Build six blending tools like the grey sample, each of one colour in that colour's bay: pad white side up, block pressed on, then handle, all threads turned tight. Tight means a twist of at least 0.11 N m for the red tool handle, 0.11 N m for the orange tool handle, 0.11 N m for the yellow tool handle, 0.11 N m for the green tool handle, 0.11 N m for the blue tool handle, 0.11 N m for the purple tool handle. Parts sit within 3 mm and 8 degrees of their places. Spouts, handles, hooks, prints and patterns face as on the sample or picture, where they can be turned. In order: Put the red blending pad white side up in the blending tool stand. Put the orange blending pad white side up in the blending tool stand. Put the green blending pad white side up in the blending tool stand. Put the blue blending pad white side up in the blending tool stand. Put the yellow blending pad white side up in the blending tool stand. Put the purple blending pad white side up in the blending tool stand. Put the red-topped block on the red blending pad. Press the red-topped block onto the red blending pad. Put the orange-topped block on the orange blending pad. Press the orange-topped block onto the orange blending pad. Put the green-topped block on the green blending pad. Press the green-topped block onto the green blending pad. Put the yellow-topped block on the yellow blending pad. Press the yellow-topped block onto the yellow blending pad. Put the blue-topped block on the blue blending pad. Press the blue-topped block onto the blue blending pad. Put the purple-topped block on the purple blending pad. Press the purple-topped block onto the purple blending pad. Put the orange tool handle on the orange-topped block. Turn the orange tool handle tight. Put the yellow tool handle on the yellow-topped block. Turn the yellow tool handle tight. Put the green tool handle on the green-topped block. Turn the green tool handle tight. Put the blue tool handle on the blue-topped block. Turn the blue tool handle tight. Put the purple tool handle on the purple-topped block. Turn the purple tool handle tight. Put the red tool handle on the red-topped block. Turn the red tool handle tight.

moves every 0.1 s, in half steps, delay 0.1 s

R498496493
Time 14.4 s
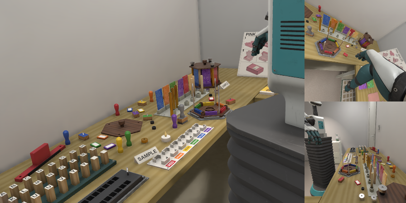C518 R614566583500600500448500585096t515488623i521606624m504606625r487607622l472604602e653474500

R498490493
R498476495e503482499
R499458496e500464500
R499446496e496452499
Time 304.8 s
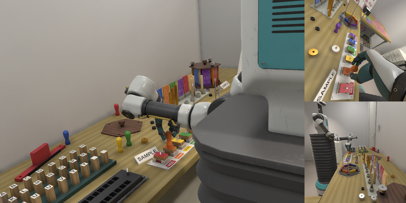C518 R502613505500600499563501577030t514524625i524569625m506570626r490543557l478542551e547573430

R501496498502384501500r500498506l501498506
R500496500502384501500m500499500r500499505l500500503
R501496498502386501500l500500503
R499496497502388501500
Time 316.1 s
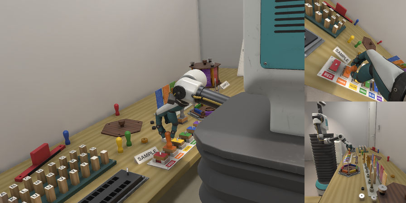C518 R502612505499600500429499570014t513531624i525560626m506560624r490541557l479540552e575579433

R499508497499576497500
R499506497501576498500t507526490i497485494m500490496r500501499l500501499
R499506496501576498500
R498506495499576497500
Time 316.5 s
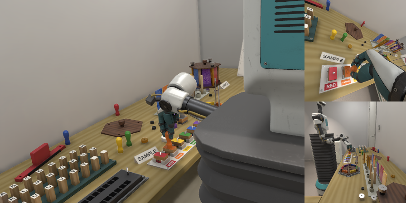C518 R502612505499600500475499597014t514531624i524560626m506560624r490542556l478541551e563578426

R497506497499576497500
R497506497499576497500
R497506497499576497500
R497506497499576497500
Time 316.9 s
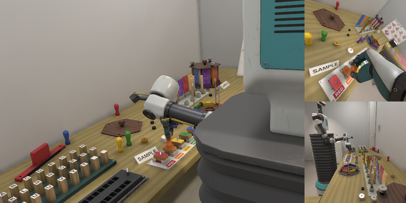C518 R502612505499600500529500596014t514531624i524560626m507560624r490542556l478542551e552575427

R497506497498578499500
R497506497498576499500
R497506497498576499500
R497504497499576497500
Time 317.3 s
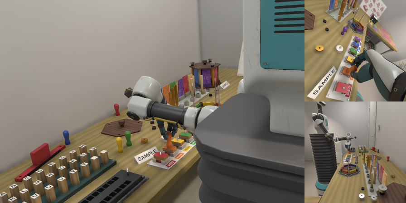C518 R502612505499600500575500566014t514531624i524560626m507560624r490542556l478542551e541569435

R497504497499574497500t508526491i496484494r500501499
R497504497498556499500
R499504497498528499500
hold
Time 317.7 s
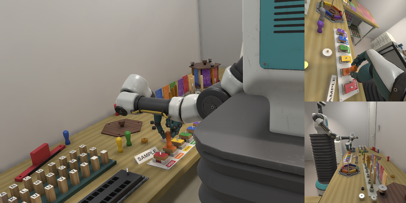C518 R502612505500600501596500527014t514531624i523561626m507560624r490543556l478542551e534563442

hold
R499500496498500499500t505519494i499488496m499493497
R499496497498494499500t501505499i500496499m500498499
R497498497498456499500t500499500i500501500m500501500
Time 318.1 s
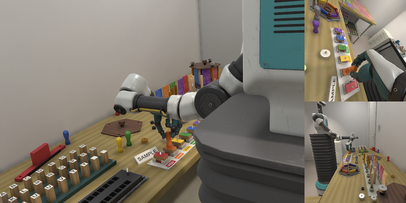C518 R502612505500600500597500526015t515531624i524561626m506560624r490543556l478542551e534563442

R497498497500414500500t500497500i499503500m501504500
R500498494500392500500t499495499i499506499m500506500r500500501
R502498494500386500500t499492499i499509499m500511501r500499502l500499501
R503496497500384500500t500495500i500507500m500507501r500498506l500498505
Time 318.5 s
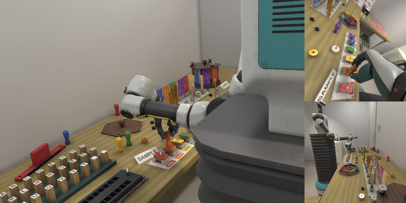C518 R501612505500600499565501576024t515526624i523566626m507565624r490543556l478542551e546573430

R503496499502384501500t500498500i501503500r500499504l500499504
R501496498502384501500r500499506l501499506
R499496497502386501500r500499505
R501494498502388501500l501499504
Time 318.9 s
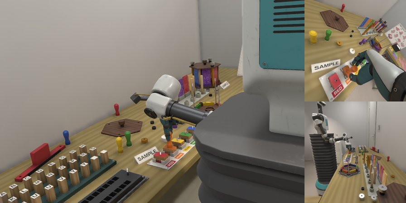C518 R502612505501600499487501599033t515523624i524571625m507571625r490541562l478540557e564578426

R501496498499390502500l500500502
R499496497499392502500r500500501
R498496499499394502500
R498496499500392500500
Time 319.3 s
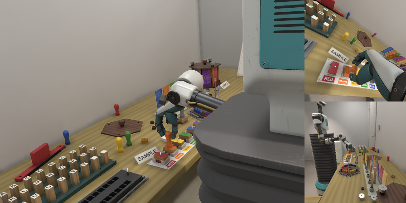C518 R502612505500600500421500561033t515523624i524571625m507571625r490540565l478539559e580578439

R499496497500392500500
R499496497497390501500
R499496497497386501500
R498494499497386501500
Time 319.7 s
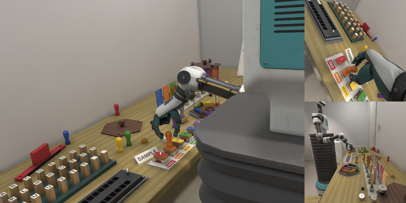C518 R502612504501600501401501487033t515523624i524571625m507571625r490540566l478539559e581570458

R498494499498386499500
R500494500498384499500
R499494497498384499500
R499492496498412499500
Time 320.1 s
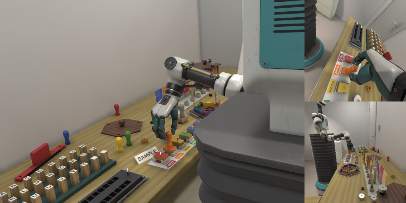C518 R502612505500600501442501419033t515523624i524571625m507571625r490540566l478539559e560562467

R500492494498456499500
hold
hold
hold
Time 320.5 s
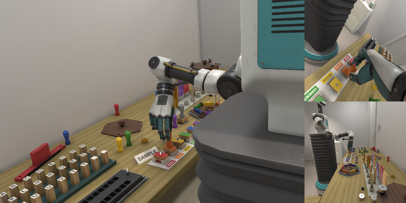C518 R501612505499600500468500405033t515523624i524571625m507571625r490540566l478539559e555560467

hold
Rt500504500i500495500m500495500
hold
R499496497500502500500t500504500i500495500m500495500
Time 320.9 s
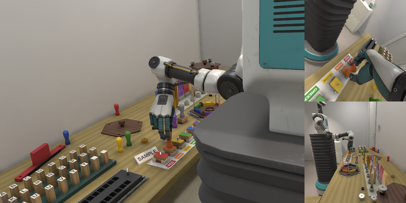C518 R501612505500600500468500405028t515525624i524568625m507568625r490540566l478539559e554560467

R501496498500504500500t500503500i500495500m500495500
R501496498500512500500t500503500i500495500m500495500
R501498496500536500500t500503500i500495500m500495500
R503498497500562500500t500501500m500495500
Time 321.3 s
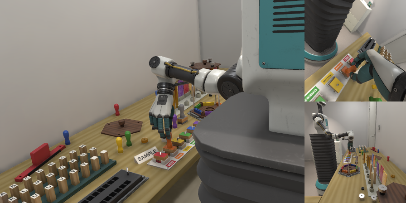C518 R501612505500600500461500408019t515528624i524562626m507562625r490540566l478539559e558561467

R503500497500574500500t500499500i499500500m500495500
R501502496500576500500t501501500i499498500m500499500
R501502496500574500500t503512497i499494498m499495497r500500499l501500499
R501502498502574501500t504522493i499489496m499492495r500500497l501500497
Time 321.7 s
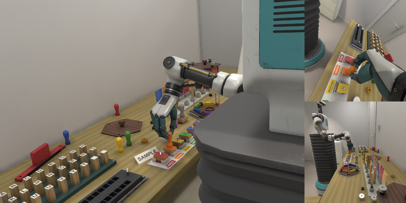C518 R501612505500600500420500440018t513527624i523561626m507559626r490540566l478539559e574567463

R501504498502576501500t505527491i498487495m499489494
R501502498500576500500t507525491r500500497l501500497
R501502496500576500500m499489495r500500497l500500498
R499504496500576500500t511524492l500500498
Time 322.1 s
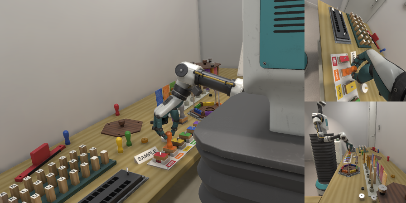C518 R502612505500600500401500489013t509531623i524559625m506559625r490540562l479539556e583572454

R499506497501576498500r500500497l500500498
R501506498501570498500
R501506498501554498500t515523492m500488494r500501497l500501498
R498498499500480500500t519523492m500487494l500501498
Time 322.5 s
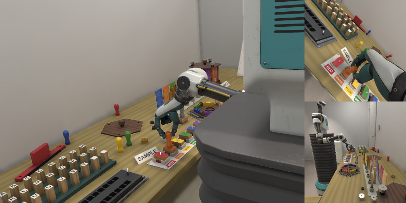C518 R501613504499600500408500539010t504533622i524557625m506559625r491540559l479539554e582577443

hold
Rt520523492r499501499l500501499
Ri497488495l500501499
hold
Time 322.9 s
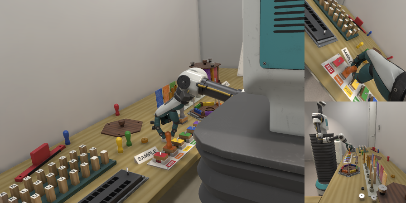C518 R501612505499600499403499525012t508532623i524559625m507559625r490541557l478541552e583575448

R499500497501504498500t518524492i497487495r500501499l500501499
R501502498501510498500
R501502498501514498500t520524491i496487495r500501499
hold
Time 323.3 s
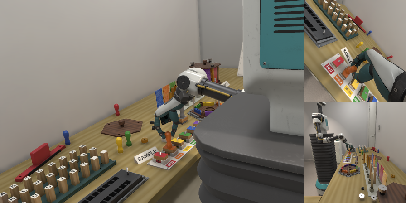C518 R501612505500600500404500529011t508532623i525558625m507559625r490542556l478542551e583575446

hold
hold
R501506498
R503510497t520524491m498486493
R507514498
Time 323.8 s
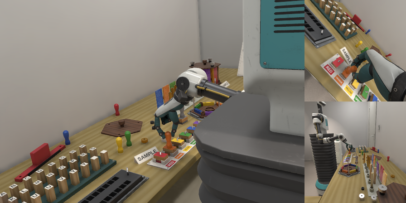C518 R501612505500600500405500531012t507532623i524559625m507559625r490543556l478542551e582576446

R507516498498500499500
R507518498499496497500
R507520498499494497500
R507522498499492497500i497486494
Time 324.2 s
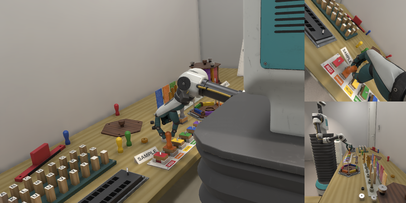C518 R501613505499600500404499527011t508532623i524559625m506559625r490543556l478542551e583575447

R507522498499492497500t509522492i497488496m499488495
hold
hold
hold
R505516498498500495500t506512497i499493498m500493497
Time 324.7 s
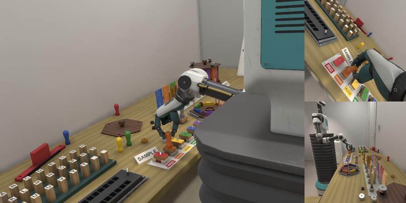C518 R501613505498600500403498524011t506533622i524559625m506559625r490543556l478542551e584575448

R505512498t501501500i500499500m500499500
R504508499t500498500i500502500m500502500
R504506499t500496500i500504500m500504500
R504502499t503491501i500511500m500510500r500499502l500499501
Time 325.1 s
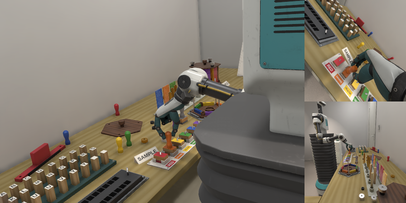C518 R502613505500600499403500523016t506530622i524562625m506562625r490543556l478542551e584575448

R501496498t507486501i500515499m500515500r500499504l500498504
R499484497501500498500t507492501i499512499m500511500l501498506
R499472497i499505500m501505500r500499506l500499504
R499464497t503500501i500500501m501500500l500500502
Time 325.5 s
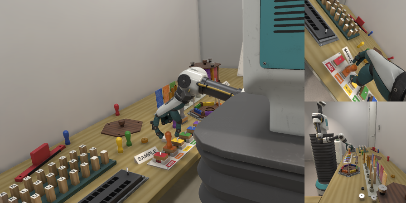C518 R502611505501600499403501523041t513519624i524576625m506575625r490541561l478540556e584574449

R498460499i500498501r500500503l500500502
R499466497r500500502
R499474497r500500502
R501484498l501500501
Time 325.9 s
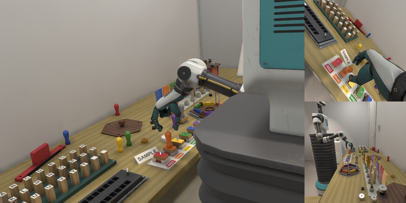C518 R502604505501600499403501523040t514519624i524574626m507574625r490541565l478540558e584574451

Rr500500502l501500501
hold
Rl500499501
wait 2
R496478499
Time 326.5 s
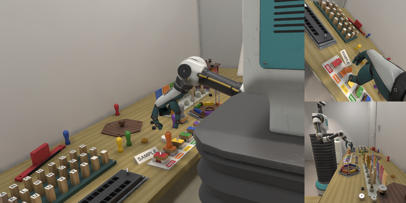C518 R502604505501600499403501523040t514519624i524574626m507574625r490541566l478539559e584573451

R489458500
R461456509500502500500
R431472520500506500500
R408490525500508500500
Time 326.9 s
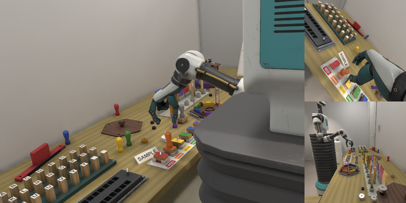C518 R497597506501600499403501524039t514519624i524574626m507574625r490541566l478539559e574573453

R401506526500508500500
R401512526502506501500
R405514528502508501500
R405516528502508501500
